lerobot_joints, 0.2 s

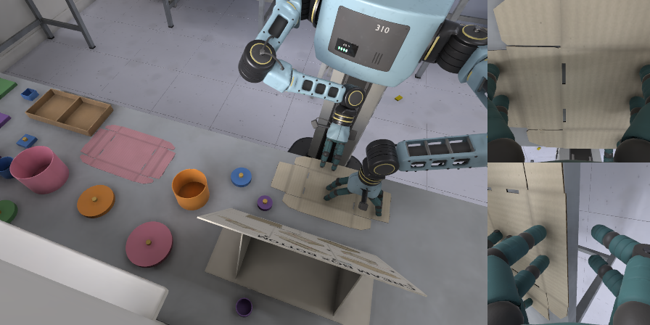R joints 80 3 -115 119 -145 86 114, 331 66 1, 56 14 -82, -79 -20 -57, 44, tips 19 -30 131, 19 30 131, -19 30 131, -19 -30 131. L joints 88 51 -108 112 -99 73 -13, 425 188 8, 1 1 -100, 25 -97 0, 112, tips 19 76 125, 19 -75 126, -19 -75 126, -19 77 125. Torso joints 649. Base. Camera 930 138 781, -46 -32 -82, -56 83 -1
{"right_j1.pos": 80.0, "right_j2.pos": 2.6, "right_j3.pos": -115.1, "right_j4.pos": 119.4, "right_j5.pos": -145.3, "right_j6.pos": 86.3, "right_j7.pos": 114.2, "right_grip.pos": 39, "right_thumb_x.pos": 18.6, "right_thumb_y.pos": -29.7, "right_thumb_z.pos": 130.7, "right_index_x.pos": 18.6, "right_index_y.pos": 30.2, "right_index_z.pos": 130.8, "right_middle_x.pos": -18.6, "right_middle_y.pos": 30.3, "right_middle_z.pos": 130.8, "right_ring_x.pos": -18.6, "right_ring_y.pos": -30.3, "right_ring_z.pos": 130.8, "left_j1.pos": 88.3, "left_j2.pos": 50.8, "left_j3.pos": -107.9, "left_j4.pos": 112.0, "left_j5.pos": -99.1, "left_j6.pos": 72.7, "left_j7.pos": -12.7, "left_grip.pos": 100, "left_thumb_x.pos": 18.9, "left_thumb_y.pos": 76.4, "left_thumb_z.pos": 125.3, "left_index_x.pos": 18.6, "left_index_y.pos": -75.1, "left_index_z.pos": 125.6, "left_middle_x.pos": -18.6, "left_middle_y.pos": -75.1, "left_middle_z.pos": 125.6, "left_ring_x.pos": -18.6, "left_ring_y.pos": 76.6, "left_ring_z.pos": 124.8, "t1.pos": 649.2, "forward.pos": 0.0, "left.pos": 0.0, "turn_left.pos": 0.0}

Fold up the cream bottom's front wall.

{"right_j1.pos": 80.0, "right_j2.pos": 2.6, "right_j3.pos": -115.0, "right_j4.pos": 119.3, "right_j5.pos": -145.3, "right_j6.pos": 86.2, "right_j7.pos": 114.1, "right_grip.pos": 40, "right_thumb_x.pos": 18.6, "right_thumb_y.pos": -30.2, "right_thumb_z.pos": 130.5, "right_index_x.pos": 18.6, "right_index_y.pos": 30.5, "right_index_z.pos": 130.9, "right_middle_x.pos": -18.6, "right_middle_y.pos": 30.5, "right_middle_z.pos": 130.9, "right_ring_x.pos": -18.6, "right_ring_y.pos": -30.5, "right_ring_z.pos": 130.8, "left_j1.pos": 87.9, "left_j2.pos": 56.0, "left_j3.pos": -109.4, "left_j4.pos": 119.1, "left_j5.pos": -101.9, "left_j6.pos": 72.5, "left_j7.pos": -10.4, "left_grip.pos": 100, "left_thumb_x.pos": 18.6, "left_thumb_y.pos": 75.1, "left_thumb_z.pos": 126.0, "left_index_x.pos": 18.6, "left_index_y.pos": -75.3, "left_index_z.pos": 126.2, "left_middle_x.pos": -18.6, "left_middle_y.pos": -75.3, "left_middle_z.pos": 126.2, "left_ring_x.pos": -18.6, "left_ring_y.pos": 75.4, "left_ring_z.pos": 126.1, "t1.pos": 648.4, "forward.pos": 0.0, "left.pos": -0.1, "turn_left.pos": 0.0}
